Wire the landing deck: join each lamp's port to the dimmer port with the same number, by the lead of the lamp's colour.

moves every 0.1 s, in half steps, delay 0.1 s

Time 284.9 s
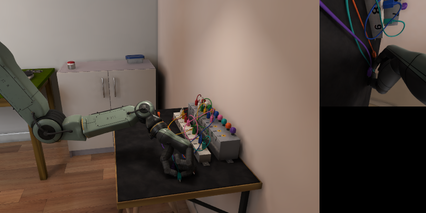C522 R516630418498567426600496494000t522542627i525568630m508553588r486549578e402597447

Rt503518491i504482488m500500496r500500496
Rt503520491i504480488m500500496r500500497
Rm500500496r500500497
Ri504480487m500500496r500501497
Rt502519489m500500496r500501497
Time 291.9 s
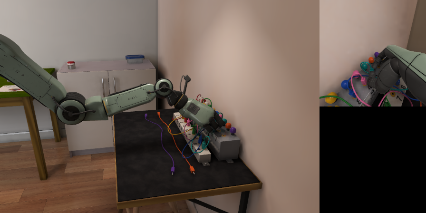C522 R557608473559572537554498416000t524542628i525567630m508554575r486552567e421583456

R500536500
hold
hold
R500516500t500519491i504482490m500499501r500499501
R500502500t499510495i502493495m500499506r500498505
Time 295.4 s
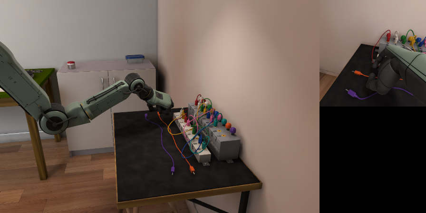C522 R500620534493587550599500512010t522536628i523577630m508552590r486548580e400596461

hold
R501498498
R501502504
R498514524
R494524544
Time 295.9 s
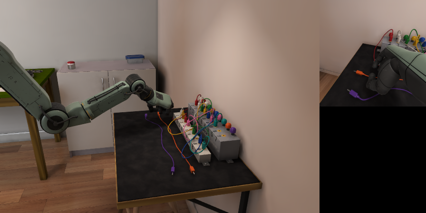C522 R500621536494586550599500513010t522536628i523577630m508552590r486548580e400596462

R492528552
R494528546500502500500
R497524528
R499520512
R499520504
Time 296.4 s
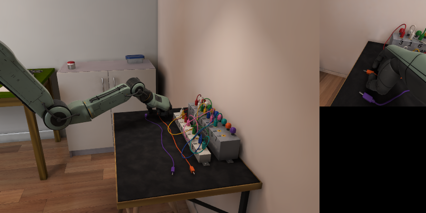C522 R499628546494587550599500512010t522536628i523577630m508552590r486548580e400594466

R499520502
R499512502
hold
Rt500500501
hold
Rt500501500i500498500
R500502500t500504500i500495500
hold
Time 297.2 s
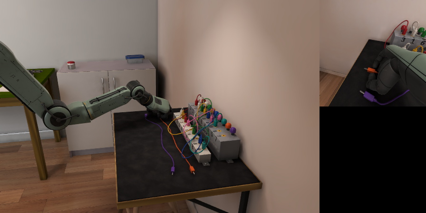C522 R499631547494586550599500512009t522536629i523576630m508552590r486548580e400595466

Rt500504500i500495500
Ri501495500
Ri501495500
Rt500502500i501495500
Rt500502499i500497498m500500499
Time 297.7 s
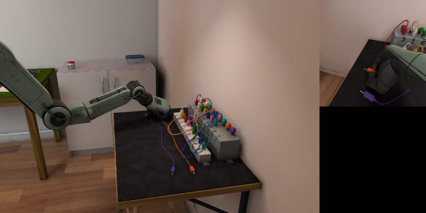C522 R499631547494586550599500512001t522540628i525568631m508552590r486548580e400595466

Rt501510495i502490494m500500497r500501497
Rt502517490i503484489m500499496r500500496
Rt501512494i502488493m500500496
Rt501510496i501490495m500500496r500500497
Rt501509497m500500496r500500497
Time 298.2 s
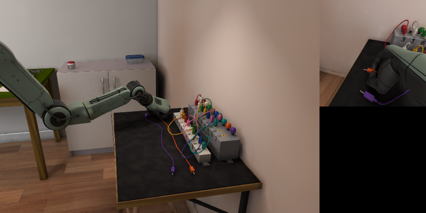C522 R499632547494586550599500512000t522542627i525567630m508552586r486548576e400595466

Rm500500496r500500497
Rm500500496r500501497
R500496500m500500496r500501497
R501476498496500499500
R501454496491498495500m500501497r500501497
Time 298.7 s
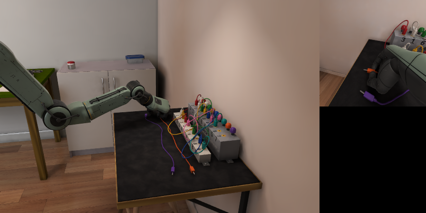C522 R499631547494587549599500512000t522541628i525567631m508552579r486550571e400595467

R504446485484494491500t502510496
R506450471476492487500m500501498r500501498
R508454461471492486500t502512494i502487492m500501499r500501498
R507456458467492485500t502514493i503486491r500501499
R508456456467492483500t503517492i504484490
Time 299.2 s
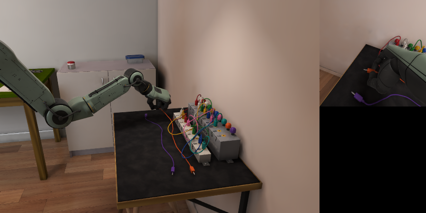C522 R500618540500594534598493517000t522542628i524567631m508554576r486551568e401593468

R508456456467490483500t503519490i504482488
R509458457465490484500t503521489i504480487
R509460457465490484500
R511462458467492483500
R513466458467492483500t503520489i504480486
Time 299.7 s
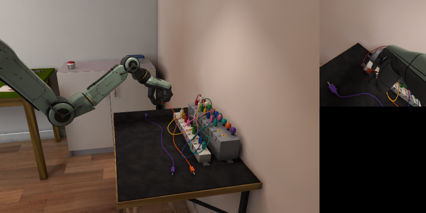C522 R503607526515599503594485529000t522542628i525567631m508554576r486551567e403592470

R516472457467492485500
R518478455467492485500t503518490i503481487
R523482454467490483500t503514493i503485490m500500499r500501499
R525486455467490483500t502510495i502488493m500501498r500501498
R527492453467492483500m500500499r500501499
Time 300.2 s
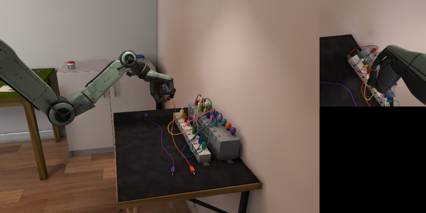C522 R509599513531592475589481543000t523542628i526567631m508554575r486552567e403592470

R531496453467492483500t501509496i500490494
R533502453467492483500i502489494m500500501r500500501
R536504452467492483500m500500501
R538506452467490483500t503512494i503487492r500499501
R538508452467490483500t503515493i503485491
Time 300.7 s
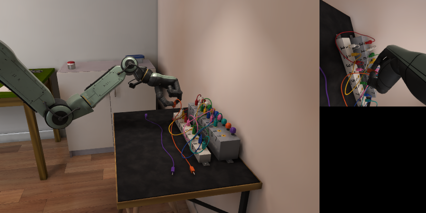C522 R519597498548574452582483555000t522542628i524567631m508554575r486553567e401594467

R536508450467492483500t503517491i503484489
R533506453469492483500t502518491i501482488
R520504472482494489500t503520489i503480486
hold
Rt503519490i503482488
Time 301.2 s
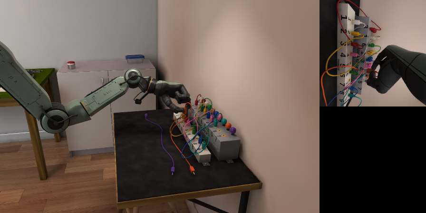C522 R528598486561551439575489565000t523542628i525567631m508554575r486552567e400596462

Rt502515492i503485490m500500499r500501499
Rt502511495i502489493
Rt502509496i501490494
hold
Ri502491494m500500501r500499501
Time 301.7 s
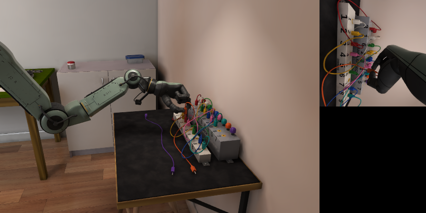C522 R528598486561551439575489565000t523541629i524567631m508554574r486553566e399596462

hold
hold
hold
hold
hold
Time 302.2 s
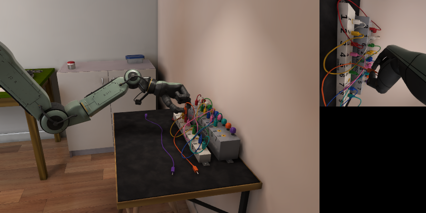C522 R528598486561551439575488565000t523541629i525567631m508554575r486552567e399596462

hold
R521502508493500504500
R538506514486500507500
R528516512t501510495i502490494
R511526507496500501500t501513494i502488493
R501530502t501512494
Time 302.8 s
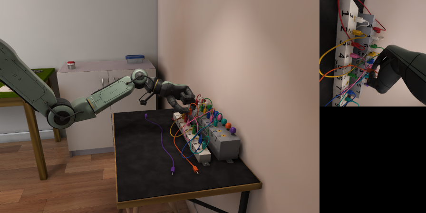C522 R534601488559549436575495565000t523541629i525567631m508554575r486552567e405592465

R500530500t501509496i502491495
R501534498
R501532498
R498534499t500510495i502489494
R500530500
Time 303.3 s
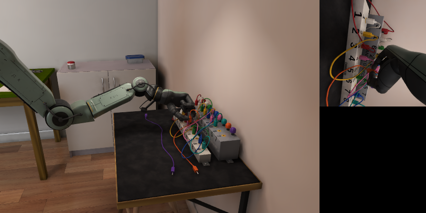C522 R534609488559548435575496566000t523541629i525567631m508554575r486552567e403593465

R509522498
R514512495t501511495i502488494
R509504496i502489494
R504500499
hold
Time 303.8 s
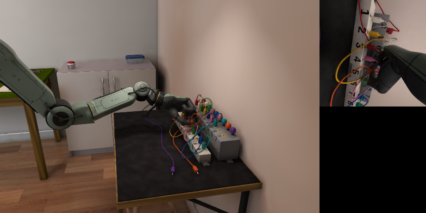C522 R536614487559548435575496566000t522542628i524567631m508554575r486552567e404593464

R500500500
hold
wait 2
R498502499510500492500
R498504499518500486500
R498506499511500489500t502512495i503488494
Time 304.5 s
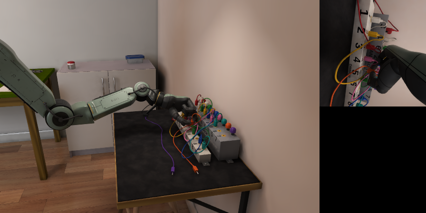C522 R536614488560549437575492565000t522542628i524567631m508554575r486552567e403594464

R500508500t501511495i502489494
R502510501
R500508500500500500500
R501506498t503513494i503487492
Rt503515493i503485491
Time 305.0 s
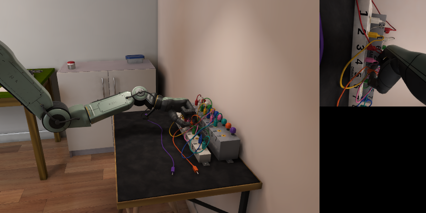C522 R536615488563549440575484565000t521542628i524567631m508554575r486552567e401595463

Rt503517491i503483489
Rt503519490i502481488
Rt504521488i503479486
Rt504522488
Ri505478485
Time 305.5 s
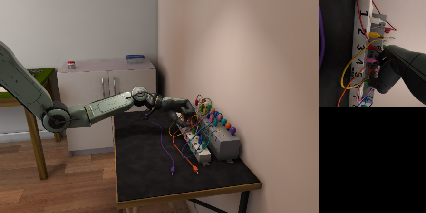C522 R536616488563549440575484565000t521542628i525567632m508554575r486552567e401595462

hold
R500508500501500498500
R500516500503500497500
R500522500503500497500
R500526500503500495500
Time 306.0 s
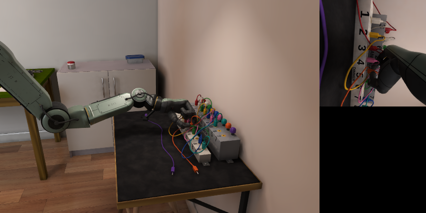C522 R536617488564549441574482565000t521542629i524567632m508554575r486552567e401595462

R500530500505500495500
R500532500505500495500
R501532502
R502534501498500499500
R502532501
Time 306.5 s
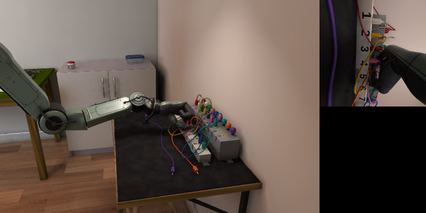C522 R535619488566549443573475564000t517543628i524567632m508554575r486552567e400596461

hold
hold
R502514501498502501500t508520490i505479486m500500501
R502502501t507512494i503488491m500499505r500498504
R502500501t505500499i500502497m500498510r500497509
R502500501t504494501i499509498m500501509r500500509
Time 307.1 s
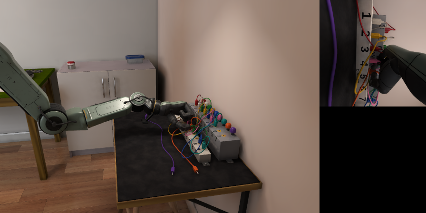C522 R535619488566550443573476563000t517543628i525567632m508554577r486551568e399596461

Rt504493501i498510499m500500507r500499507
R499498502t503493501i498509500m500500503r500499505
R499484502t501497500i499506500m500500502
R499466504t501500500i499504501m500499503
R499456504t500501500i500501501
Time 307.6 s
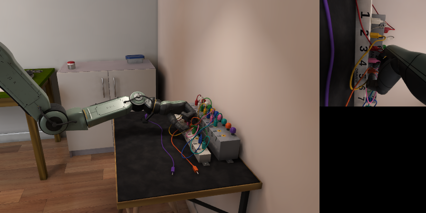C522 R535617488566549443573476564012t523535629i523579630m508553587r486548580e399596461

R498456501i500498500
R495460505i500496500
R489462510
R479468517
R469474523501502498500
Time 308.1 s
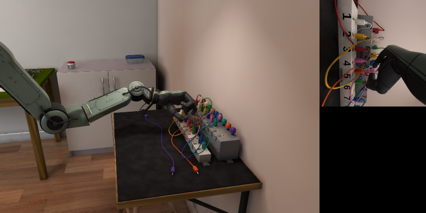C522 R534606489566549443573476564010t523536629i523577631m508552590r486548580e399596462

R469480514507506498500
R474484497511512497500
R479488478518518494500
R483490462523522492500
R485490457525524492500
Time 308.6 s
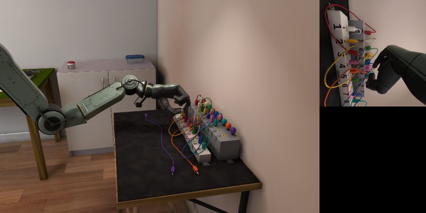C522 R526600490562552442577468555009t523536629i523577631m508552590r486548580e395598463

R485490457525524492500
R485490457525524492500
R485490457525526492500
R487490457525526492500
R487494457525524492500
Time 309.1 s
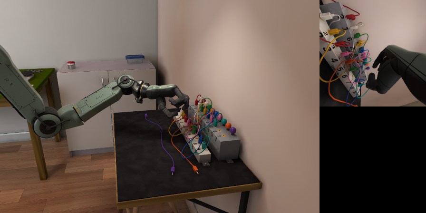C522 R521598477553563443584450522009t523536629i523577631m508552590r486548580e393599460

R489496458525524492500
R491498456525526492500
R493500457525526492500
R494502459525524492500
R496504460525524492500
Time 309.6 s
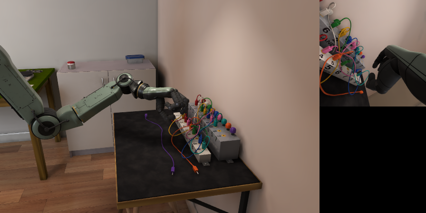C522 R518597466546572448582443492009t523536629i523577631m508552590r486548580e393600458

R497506458525524492500
R501510459525524492500
R503512459525524492500
R504516462525526492500
R506518462525524492500
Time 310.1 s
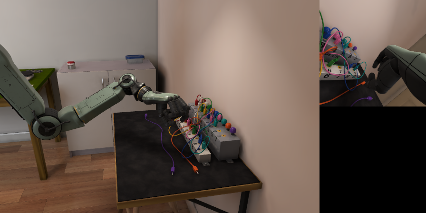C522 R518601454541581459570443457009t523536629i523577631m508552590r486548580e396599456

R508520461525524492500
R510524461525524492500
R512526462525524492500
R512526462525524492500
R512526462525524492500
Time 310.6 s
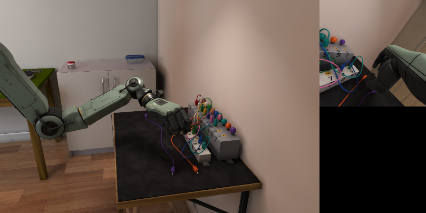C522 R520607445539587469554451432009t523536629i523577631m508552590r486548580e400597455

R512526462525524492500
R514526464527524493500
R512528462527524493500
R512528462525524492500
R511524466522522494500
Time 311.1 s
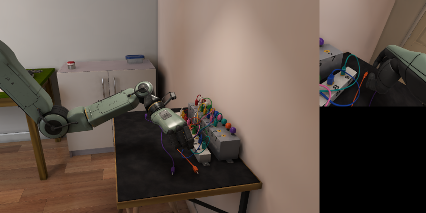C522 R524615435540590483532468411009t523536629i523577631m508552590r486548580e406595452

R506514479514512495500
R500504492504504499500
hold
hold
R515518504500484500500
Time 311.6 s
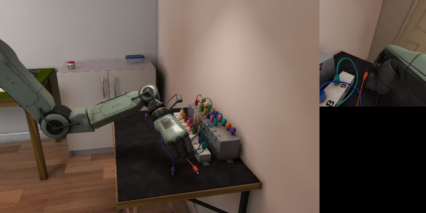C522 R525618430541590488522478405009t523536629i523577631m508552590r486548580e408593450

R529536506500472500500
R524542502500476500500
R514538502500484500500
R510530494
R510522486
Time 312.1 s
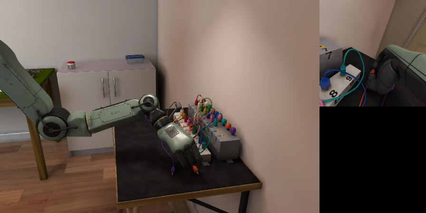C522 R530626431542591495537478410009t523536629i523577631m508552590r486548580e407595447

R515512475501500498500
R516504465
R517502461t499499500i500499500
R514496464t500501499i501497499m500500498r500500498
R501476480t499500500i500500499m499500500r500500499
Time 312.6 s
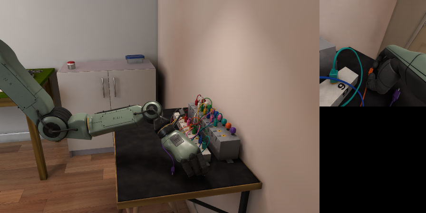C522 R534629424543590496538478410009t523536628i523577631m508552590r486548580e409593445

R490460497i500501500
R486456507498498501500t500500501r500500501
R488462507492494506500
R496478507487488511500
R502490507481482516500
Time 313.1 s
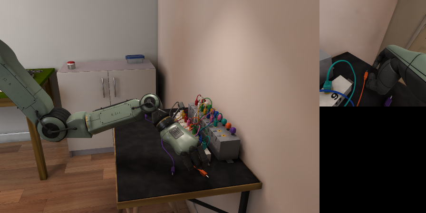C522 R532620422541591494540476412009t522536629i524576630m507552590r486548580e409594444

R502496507478480519500
R502498507476480519500
R502500507476480519500
R502500507479480517500
R502498509479478517500
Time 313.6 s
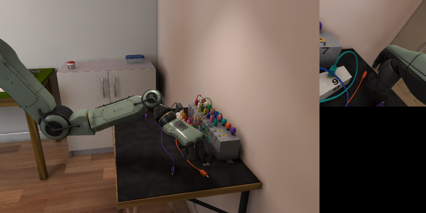C522 R532619423528594481560468427009t522536629i524576630m507552590r486548580e411592445

R502500509478478519500
R502500507478480519500
R502500507478480519500
R502498507477480517500
R502500507477480517500
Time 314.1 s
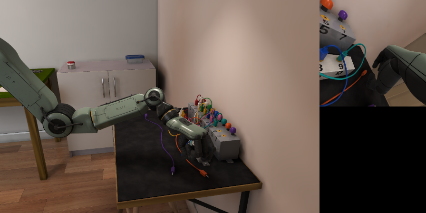C522 R532619425516593466579467448009t522536629i524576630m507552590r486548580e413591447

R502502509478478519500
R502500509478478519500
R500500508478480519500
R500502508479480517500
R500502506479480517500
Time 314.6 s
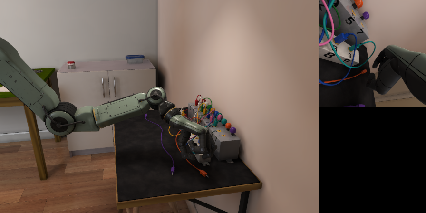C522 R533619426508585449592474472009t522536629i524576630m507552590r486548580e414590448

R500502506478480519500
R500500506478478519500
R500500508476478519500
R500502508477480517500
R500502506481482516500
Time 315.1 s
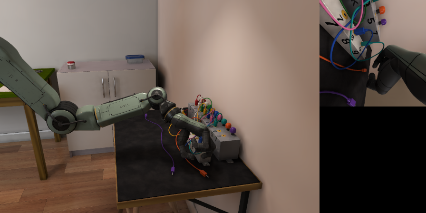C522 R532619427506573432599488496009t522536629i524576630m507552590r486548580e414590450

R499502504489488511500
hold
R500500500
hold
R501502496t500498500i500502500
R509514484500504500500
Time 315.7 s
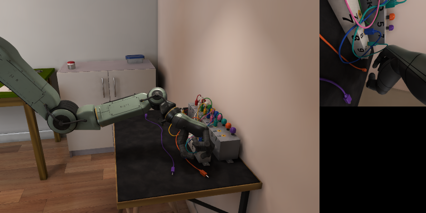C522 R533619428507567426600496506009t522536629i524576630m507552590r486548580e415589450

R517528474500506500500
R519532474500506500500
R513530481500504500500
R507522488
R502520494
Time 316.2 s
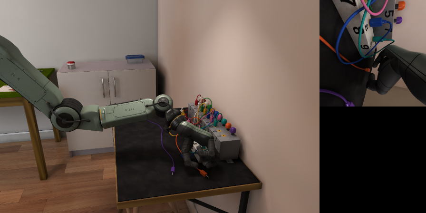C522 R536625422504567426600497502012t522534629i524578630m507552590r486548580e419586449

R501518498
R501518498
R501510498
hold
R500502500
